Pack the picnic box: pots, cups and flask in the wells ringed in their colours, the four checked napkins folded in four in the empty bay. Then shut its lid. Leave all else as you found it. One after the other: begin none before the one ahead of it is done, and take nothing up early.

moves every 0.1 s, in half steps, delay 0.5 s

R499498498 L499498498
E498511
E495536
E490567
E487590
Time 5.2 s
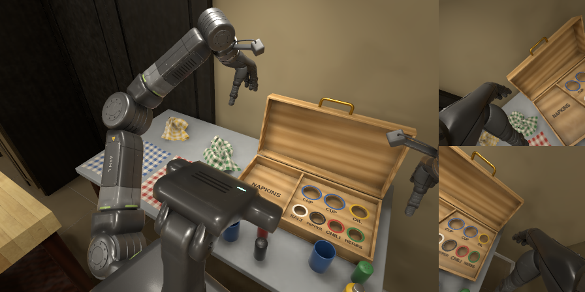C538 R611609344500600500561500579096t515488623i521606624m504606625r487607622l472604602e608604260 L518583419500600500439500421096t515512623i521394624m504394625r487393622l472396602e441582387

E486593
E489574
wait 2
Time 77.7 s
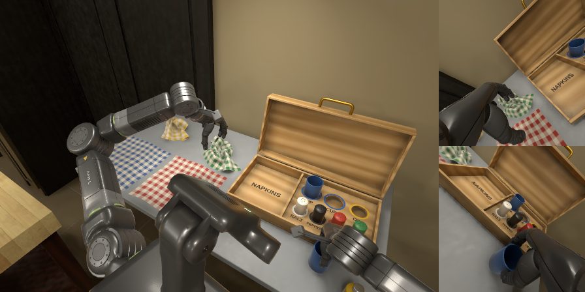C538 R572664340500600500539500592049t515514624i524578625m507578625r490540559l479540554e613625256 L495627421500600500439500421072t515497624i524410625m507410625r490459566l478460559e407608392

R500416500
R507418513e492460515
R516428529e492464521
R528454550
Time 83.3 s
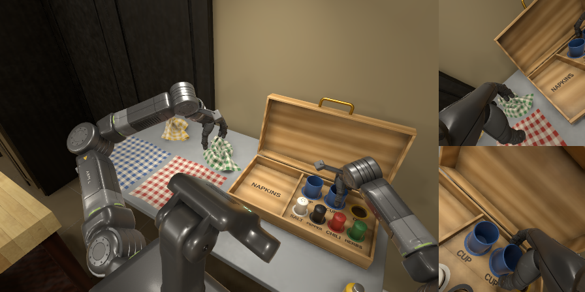C538 R600662391501600500540499592072t515503625i524590625m507590625r490541562l478540556e604625291 L495627421500600500439500421072t515497624i524410625m507410625r490459566l478460559e407608392

R500488497t500501500r500499501l501499501
R500476497t500505500i500498500m500497500r500499500l501500500
R500456497t500501500r500499501l501500500
R500442494t500502500m500498500
R495434474t500509500i500495500m500495500r500500498l500500499
R490438449500502500500t500501500i500499500m500499500r500501500l500499500
R485460420t500507500i500496500m500497500r500501499l500500499
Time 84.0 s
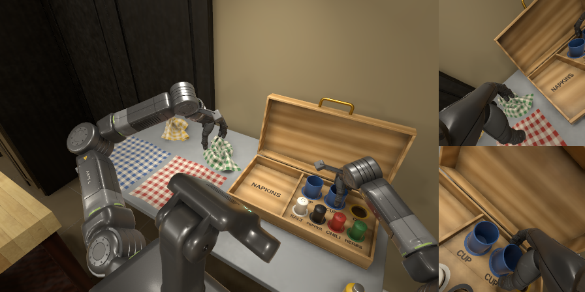C538 R600661391501600500540499592072t515503625i524590625m507590625r490541565l478539559e604625291 L495627421500600500439500421072t515497624i524410625m507410625r490459566l478460559e407608392

R482482402500502500500t500496500i500502500m500502500r500500501l500500501e529490423
R480498395499502501500e528496416
R479500396499504501500
R479500396
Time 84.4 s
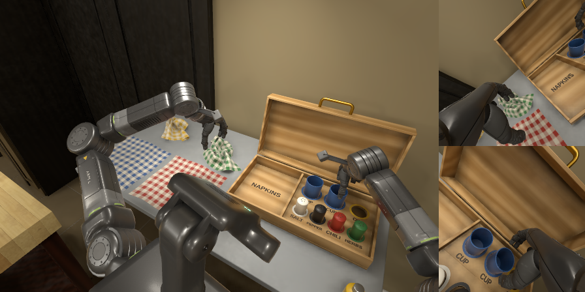C538 R599651390501600500540499592065t515507625i524587625m507587625r490540566l479539559e603620291 L495627421500600500439500421072t515497624i524410625m507410625r490459566l478460559e407608392

R478500395499502501500
R478498395499502501500
R479498396499502501500
R479500393499502501500
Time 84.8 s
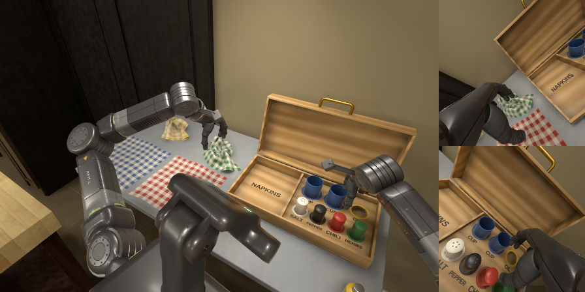C538 R596646371502600501542499591063t515508625i524587625m507586625r490540566l478539559e609617275 L495627421500600500439500421072t515497624i524410625m507410625r490459566l478460559e407608392

R478500395499502501500
R479500396499504501500
R479504399
R481524416
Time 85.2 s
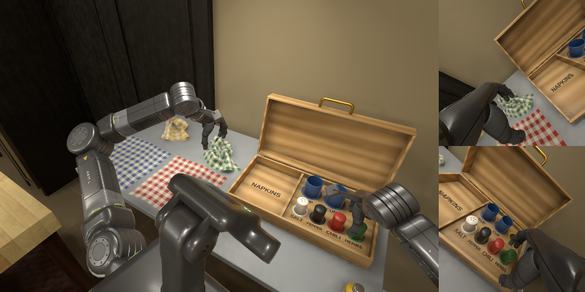C538 R591646350501600501544499590066t515506625i524587625m507587625r490540566l478539560e612619258 L495627421500600500439500421072t515497624i524410625m507410625r490459566l478460559e407608392

R486548436
R492558466
R497556489
R499546499
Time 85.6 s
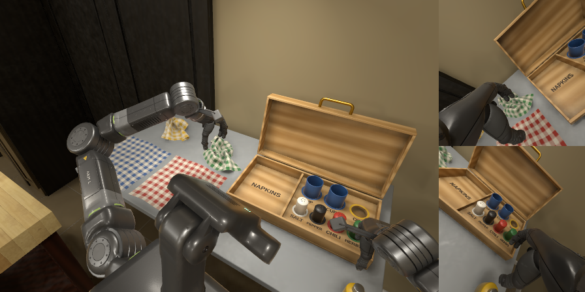C538 R587646328501600501546499589066t515506625i524587625m507587625r490540566l478539560e611621239 L495627421500600500439500421072t515497624i524410625m507410625r490459566l478460559e407608392

R500536500
R499528499500502500500
R499526499
R500522500
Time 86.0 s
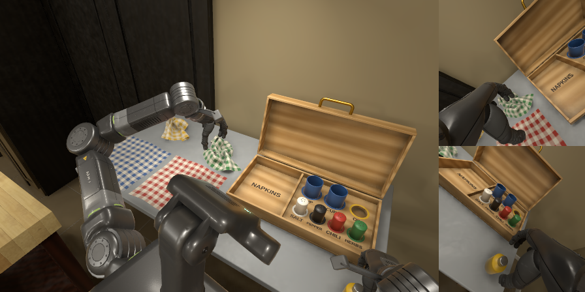C538 R584654315501600501546499589066t515506625i524587625m507587625r490540566l478539560e607626224 L495627421500600500439500421072t515497624i524410625m507410625r490459566l478460559e407608392

R500520500
hold
R499502499
hold
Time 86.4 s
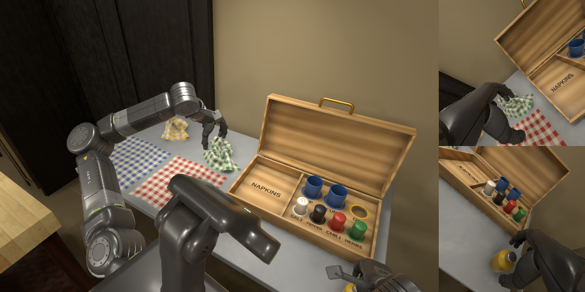C538 R584663315500600500546500589066t515506625i524587625m507587625r490540566l478539560e607628222 L495627421500600500439500421072t515497624i524410625m507410625r490459566l478460559e407608392

hold
hold
hold
hold
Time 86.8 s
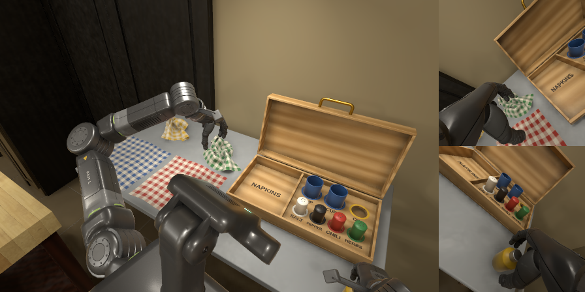C538 R584667315500600500547500588066t515506625i524587625m507587625r490540566l478539560e607630222 L495627421500600500439500421072t515497624i524410625m507410625r490459566l478460559e407608392

hold
Rt500504500i500495500m500495501
hold
Ri500495500m500495500
Rt500504500i500495500m500495500
Ri500495500m500494500
Rt500503500i500495500m500495500
Rt500504500i500495500m500494500
Rt500504500i500495500m500494500
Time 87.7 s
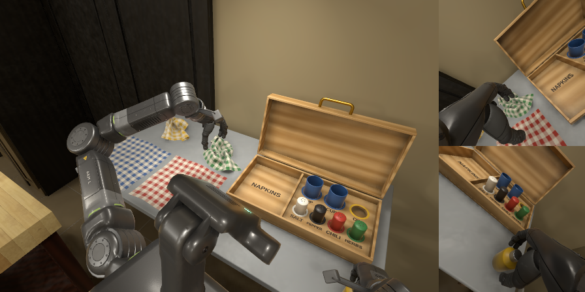C538 R584667315500600500547500588058t515510625i524583625m507583626r490540566l478539560e607630222 L495627421500600500439500421072t515497624i524410625m507410625r490459566l478460559e407608392

Rt500504500i500495500m500494500
Rt500505500i500495500m500500499
Rt500500499i500495500
Rt500505499i500498499m500496499
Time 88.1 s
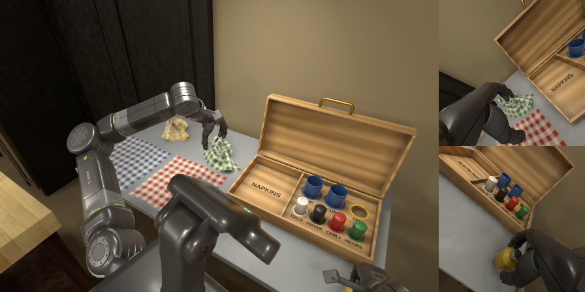C538 R584667315500600500547500588049t515513625i524577625m507576626r490540566l478539560e607630222 L495627421500600500439500421072t515497624i524410625m507410625r490459566l478460559e407608392

Rt501514498i499494499m499491499r500500498l501500498
Rt502523496i499491498m499488497r500500497
Rt502525495i499489498l501500497
Rt502525494i499488497m500488496r500500497l501500497
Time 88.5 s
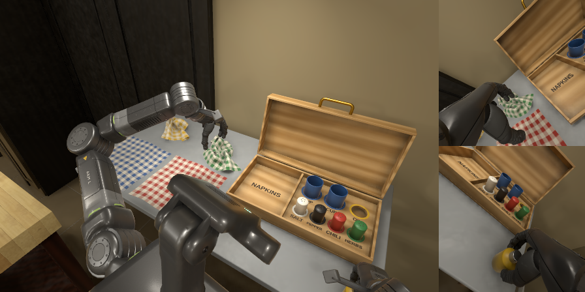C538 R584667315500600500547500588042t515516625i524572626m507573625r490540566l478539560e607630222 L495627421500600500439500421072t515497624i524410625m507410625r490459566l478460559e407608392

Rr500500497
Rr500500497l500500498
Rr500500497l500500498
hold
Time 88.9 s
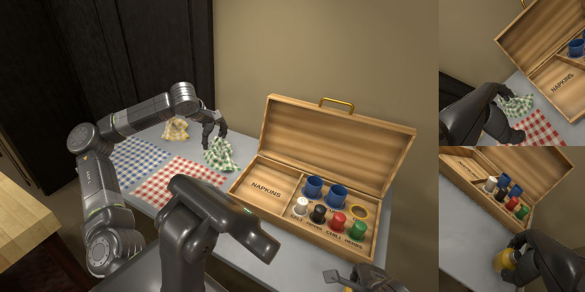C538 R584667315500600500547500588039t515517624i524571625m506570625r490540564l479539558e607630222 L495627421500600500439500421072t515497624i524410625m507410625r490459566l478460559e407608392

R497490497i498488497r500501497l500501498
R497478497
R497460497
R497444500r500501499l500501498e504478510
R497428500
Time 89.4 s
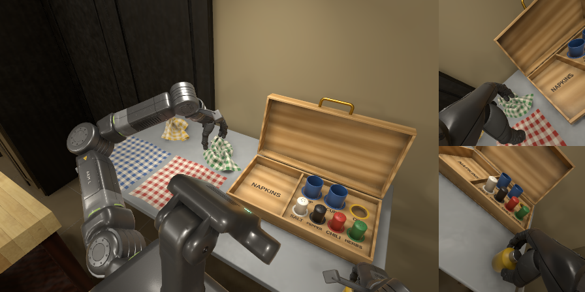C538 R584667315500600500547500588038t515518624i524571625m506570625r490540560l479539555e607630222 L495627421500600500439500421072t515497624i524410625m507410625r490459566l478460559e407608392

R500418500
R504416510t501524495r499501499l500501500
R511422523
R521448546500502500500
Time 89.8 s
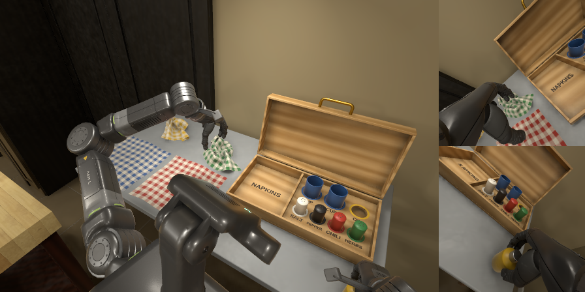C538 R584663315500600500547500588038t515518624i524571625m506570625r490541557l479540553e607629222 L495627421500600500439500421072t515497624i524410625m507410625r490459566l478460559e407608392

R532476566500504500500e514480561
R537494575500506500500e512488563
R539496576e510490560
R539498576501504499500
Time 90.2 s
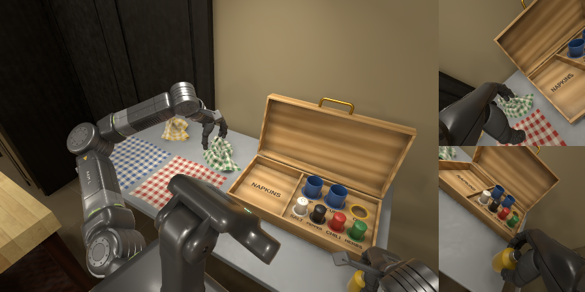C538 R584648316501600500547499588038t515518624i524571625m506570625r490542557l478541551e608623227 L495627421500600500439500421072t515497624i524410625m507410625r490459566l478460559e407608392

R537496575501506499500
R537500575501506499500
R539498576501506499500
R539498576
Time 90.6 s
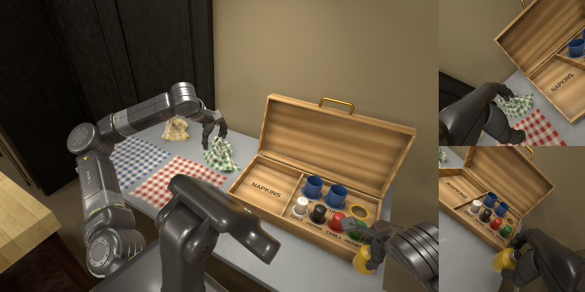C538 R590641328500600500549500587038t515518624i524571625m506570625r490542556l478542551e611619239 L495627421500600500439500421072t515497624i524410625m507410625r490459566l478460559e407608392

R537498577501504499500
R537498575501506499500
R537496575
R537496575503504497500
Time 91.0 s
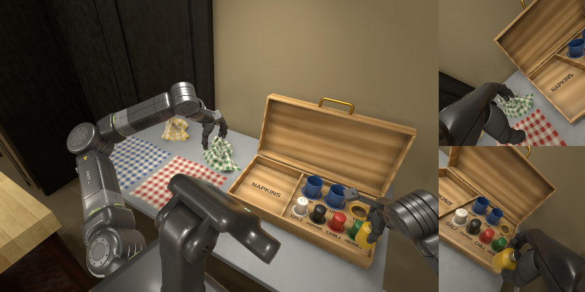C538 R598641344500600500552500585038t515518624i524571625m506570625r490542556l478542551e612618253 L495627421500600500439500421072t515497624i524410625m507410625r490459566l478460559e407608392

R537500575503506497500
R536516568
R531536556501504499500
R519552532
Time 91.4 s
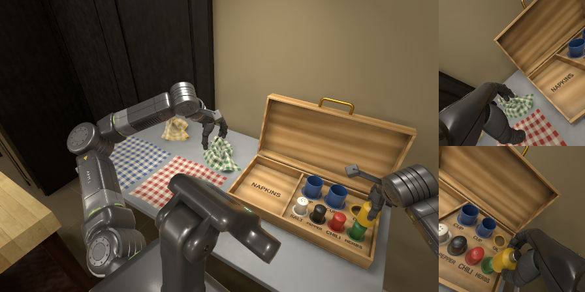C538 R607641361500600499555500584038t515518624i524571625m506570625r490542556l478542551e611617267 L495627421500600500439500421072t515497624i524410625m507410625r490459566l478460559e407608392

R508558512
R501552499
R500538497e504514493
R500524497
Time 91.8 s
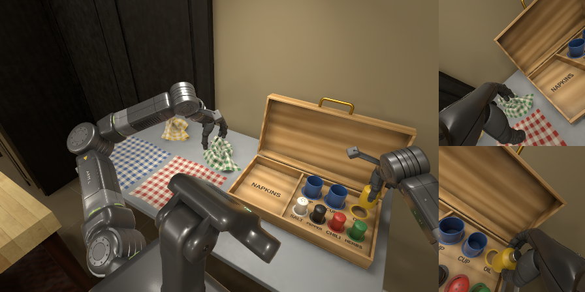C538 R614642376501600500558500582038t515518624i524571625m506570625r490542556l478542551e607617280 L495627421500600500439500421072t515497624i524410625m507410625r490459566l478460559e407608392

R500516497
R500508497
hold
hold
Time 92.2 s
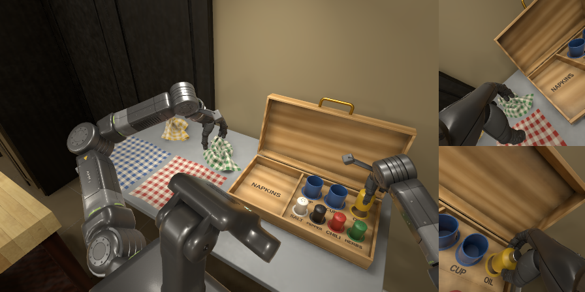C538 R617654381501600500558499581038t515518624i524571625m506570625r490542556l478542551e607622283 L495627421500600500439500421072t515497624i524410625m507410625r490459566l478460559e407608392

Rm500487495r500501499
hold
hold
hold
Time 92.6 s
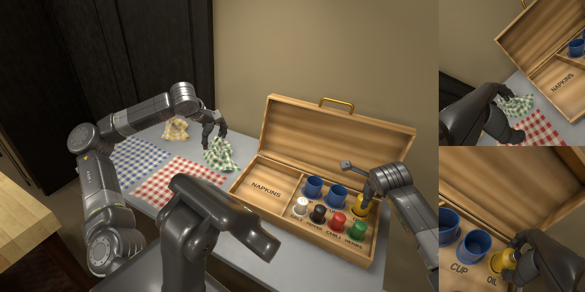C538 R617658381501600500558499581038t515518624i524571625m506570625r490542556l478542551e607623282 L495627421500600500439500421072t515497624i524410625m507410625r490459566l478460559e407608392

hold
R501496499
hold
hold
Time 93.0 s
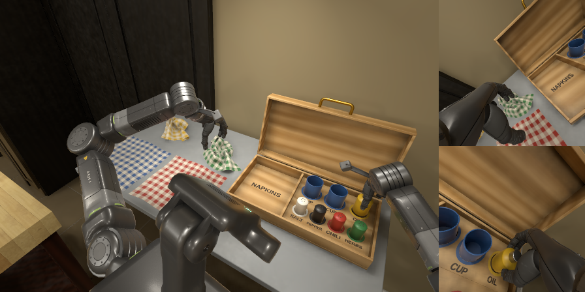C538 R617658381501600500558499581038t515517624i524571625m506570625r490543556l478542551e607623282 L495627421500600500439500421072t515497624i524410625m507410625r490459566l478460559e407608392

hold
R497498497
hold
R500502497
R500504497500500497500
R500508497
R499510499500500500500
R499512499
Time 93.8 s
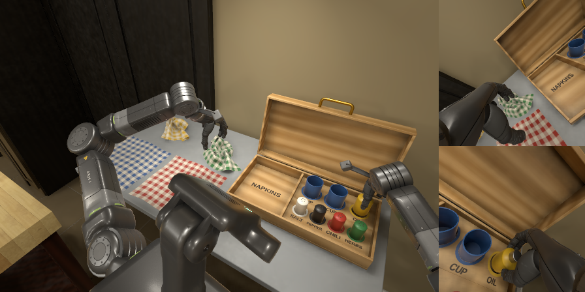C538 R617658381501600500558499581038t515517624i524571625m506570625r490543556l478542551e607623282 L495627421500600500439500421072t515497624i524410625m507410625r490459566l478460559e407608392

R500512497
R499510496
R499510496
R499510499
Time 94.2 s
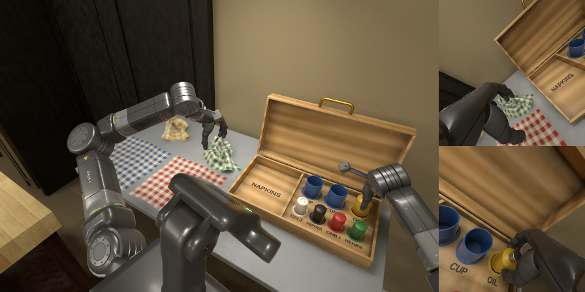C538 R617660381503600500558498581038t515517624i524571625m506570625r490543556l478542551e607624282 L495627421500600500439500421072t515497624i524410625m507410625r490459566l478460559e407608392

R500510497
hold
hold
Rt503525494i498488497
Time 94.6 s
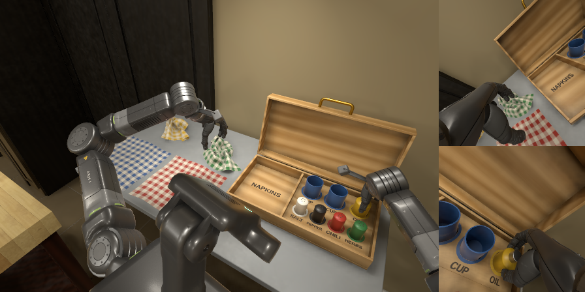C538 R617663381502600500558499581038t515517624i524571625m506570625r490543556l478542551e608625282 L495627421500600500439500421072t515497624i524410625m507410625r490459566l478460559e407608392

hold
hold
R500498500t501513498i499494499m500494498
Rt499500500i501500500m500500501
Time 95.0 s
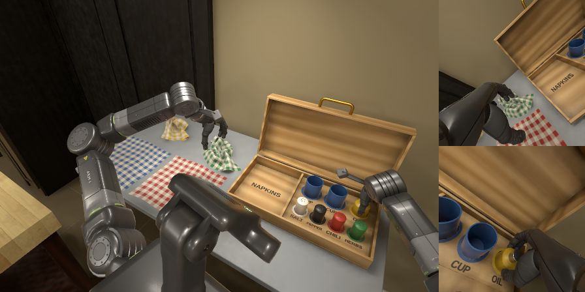C538 R617665381502600500558499581038t515517624i524571625m506570625r490543556l478542551e608626282 L495627421500600500439500421072t515497624i524410625m507410625r490459566l478460559e407608392

Rt499499500i500501500m500501500
Rt499499500i500502500m500502500
R499498496t500499500i500502500m500502499
Rt500498500i500503500m500502500
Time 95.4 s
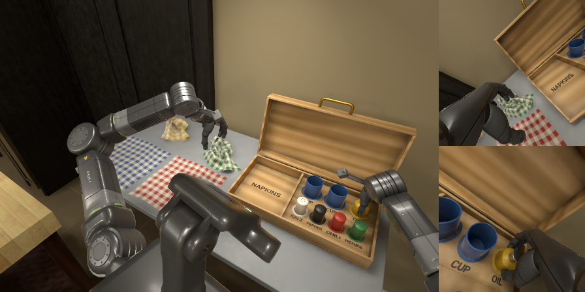C538 R617665381502600500558499581038t516517624i524571625m506570625r490543556l478542551e608626282 L495627421500600500439500421072t515497624i524410625m507410625r490459566l478460559e407608392

Rt500493500i500508500m500511500r500499504l501498502
Rt500494500i499509500m500511500l500499503
Rt500497500r500498507l501498505
Rl500499504
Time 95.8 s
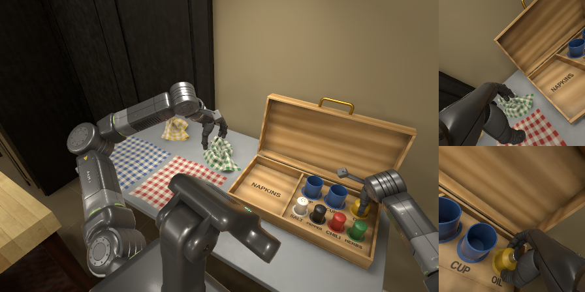C538 R617665381502600500558499581042t515515625i524573625m506572625r490543556l478542551e608626282 L495627421500600500439500421072t515497624i524410625m507410625r490459566l478460559e407608392

Rr500500503
Rr500500502l500500502
Rr500500502
Rl501500502
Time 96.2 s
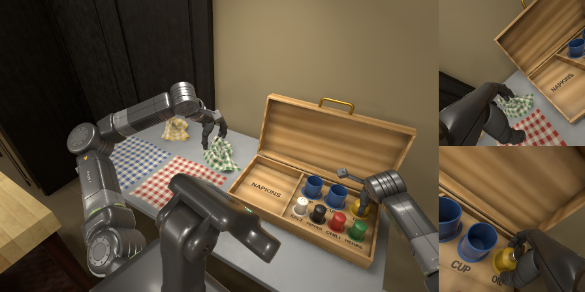C538 R617665381502600500558499581056t515510625i524580626m507581625r490542559l478541553e608626282 L495627421500600500439500421072t515497624i524410625m507410625r490459566l478460559e407608392

Rr500500502
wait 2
R500488497
R500476497
R499458499
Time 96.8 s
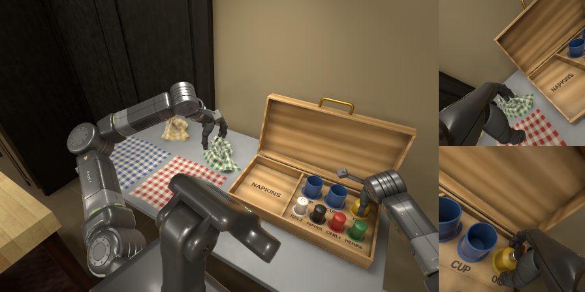C538 R617665381502600500558499581059t515510625i523583625m507584625r490541565l479539559e608626282 L495627421500600500439500421072t515497624i524410625m507410625r490459566l478460559e407608392

R499446499
R499426496
R496416490
R487414471
R476426448500498500500
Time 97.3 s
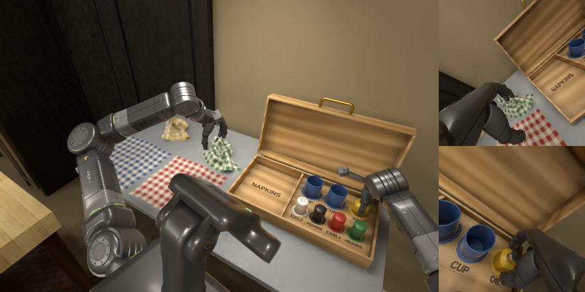C538 R617662381502600500558499581059t515510625i523583625m507584625r490541566l479539559e608625282 L495627421500600500439500421072t515497624i524410625m507410625r490459566l478460559e407608392

R468442428500496500500
R463458417499496501500
R459466413500496503500
R459468413500496503500
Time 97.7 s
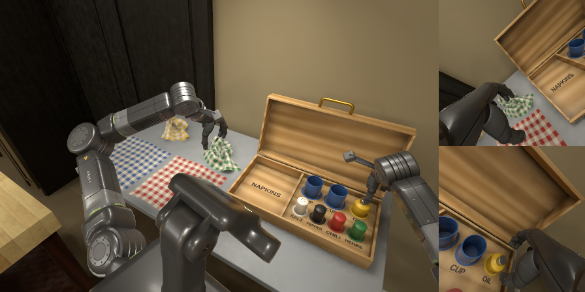C538 R616647380502600500558499581059t515510625i523583625m507584625r490541566l479539559e607619283 L495627421500600500439500421072t515497624i524410625m507410625r490459566l478460559e407608392

R460468414499496501500
R463470420497496503500
R468474431497496503500
R473480445499496501500
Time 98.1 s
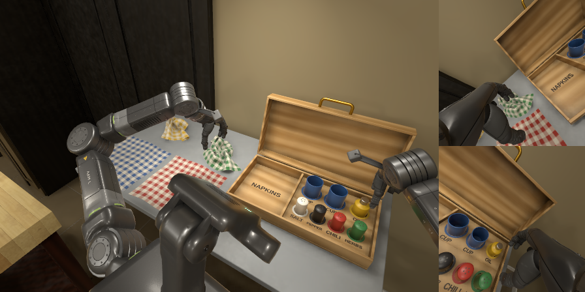C538 R609636365502600500556498583059t515510625i523583625m507584625r490541566l479539559e609614273 L495627421500600500439500421072t515497624i524410625m507410625r490459566l478460559e407608392

R480484461
R487490474
R495494486
hold
